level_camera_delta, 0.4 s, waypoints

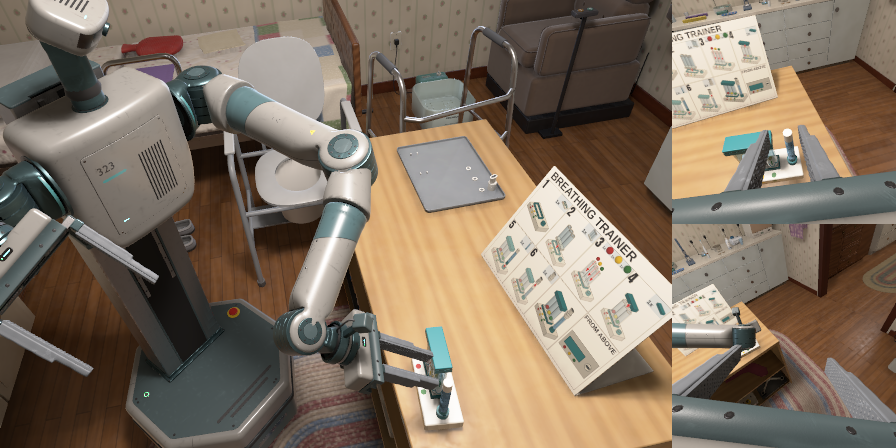R -327 529 377, 75 62 -24, -49 28 -82, 128. L 109 816 448, 82 57 4, 5 0 -100, 44. Base. Camera 1780, -5 70 71, 100 7 0

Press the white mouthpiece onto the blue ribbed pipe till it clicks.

R500500500500500500500 L521463589499491504506 B500500500
